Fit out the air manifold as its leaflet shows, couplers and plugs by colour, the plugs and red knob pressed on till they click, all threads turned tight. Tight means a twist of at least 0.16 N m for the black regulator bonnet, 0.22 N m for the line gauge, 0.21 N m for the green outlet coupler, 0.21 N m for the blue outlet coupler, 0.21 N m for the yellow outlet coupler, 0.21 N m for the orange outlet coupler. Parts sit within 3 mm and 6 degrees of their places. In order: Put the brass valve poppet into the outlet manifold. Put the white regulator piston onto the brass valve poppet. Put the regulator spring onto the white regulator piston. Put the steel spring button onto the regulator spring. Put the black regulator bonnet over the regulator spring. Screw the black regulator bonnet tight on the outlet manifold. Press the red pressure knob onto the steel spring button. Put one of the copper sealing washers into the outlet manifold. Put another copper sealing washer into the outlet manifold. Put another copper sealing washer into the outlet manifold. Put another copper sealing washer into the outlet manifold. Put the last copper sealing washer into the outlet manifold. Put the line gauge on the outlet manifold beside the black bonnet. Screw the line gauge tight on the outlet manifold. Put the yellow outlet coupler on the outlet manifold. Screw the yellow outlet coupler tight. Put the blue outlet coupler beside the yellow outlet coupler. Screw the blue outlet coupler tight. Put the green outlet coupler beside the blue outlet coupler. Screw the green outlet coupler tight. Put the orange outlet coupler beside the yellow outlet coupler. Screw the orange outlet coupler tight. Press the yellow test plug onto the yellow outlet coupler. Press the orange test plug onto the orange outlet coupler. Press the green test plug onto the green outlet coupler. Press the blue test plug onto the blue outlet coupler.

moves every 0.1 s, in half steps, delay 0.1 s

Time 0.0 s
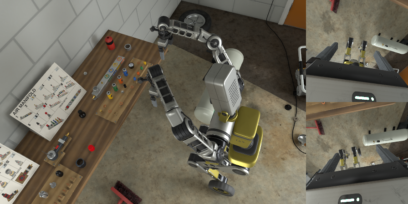C559 R490784503500600500540500592110e555759491 L479781422500600500539500592110e506751360

hold
R500496500 L500496500
R500484500e500484500 L500484500e500484500
R500468500e502466501 L500468500e500466500
R500454500e498456499 L500454500e499456502
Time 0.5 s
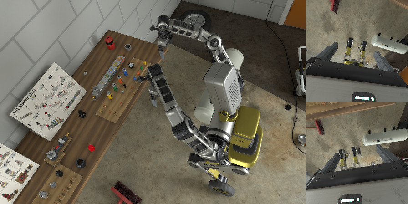C559 R490780503500600500540500592110e555755491 L478777422500600500539500592110e506747360

R500446500e494458494 L500446500e500456504
R500450500e496458495 L500450500e500458504
R500458500e500460500 L500460500e500458500
R500462500e502460501 L500462500e501458498
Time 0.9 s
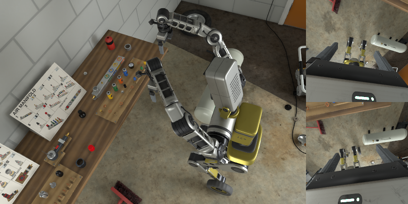C559 R490769503500600500540500592110e554746490 L479766422500600500540500592110e506738361

R500460500e500460500 L500460500e500460500
R500460500e500460500 L500460500e500460500
R498466499e504460502 L500464500e499460497
R500478500e508462507 L500476500e498462495
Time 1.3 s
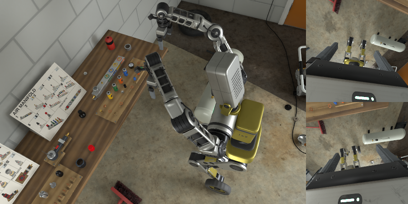C559 R490761503500600500540500592110e554737490 L479758422500600500539500592110e506729361

R500490500
hold
hold
hold
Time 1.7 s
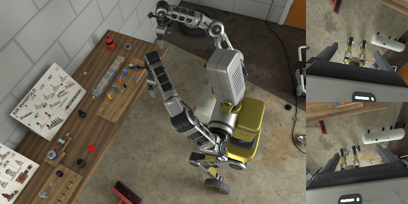C559 R490760503500600500540500592110e555735491 L478757422500600500539500592110e506727360

hold
hold
B497500499
B492500498
B487500496
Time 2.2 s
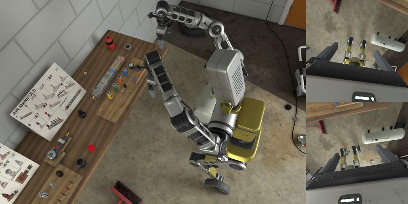C559 R491760503500600500540500592110e556735490 L480757422500600500540500592110e507727360

B482500495
B477500493
B472500492
B468500491
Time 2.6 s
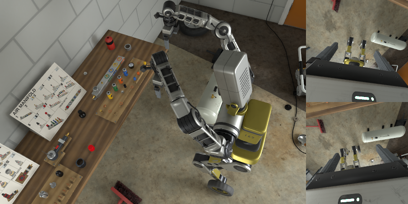C559 R502760501500600500542500591110e567735487 L489757420500600500542500591110e515727357

B463501490
B459501488
B455501487
B452500486
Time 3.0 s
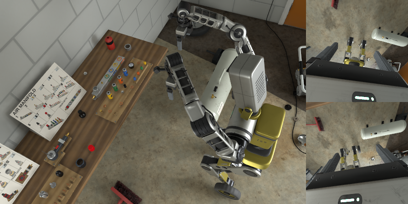C559 R522760496500600500545500589110e586735480 L506757416500600500545500589110e530727352

B448500485
B444501484
B441501483
B438501482
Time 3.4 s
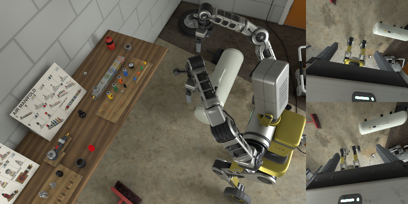C559 R549760488500600500549500587110e612735469 L529757409500600500549500587110e550727344

B435501482
B433501481
B431501480
R502500501 B430502480
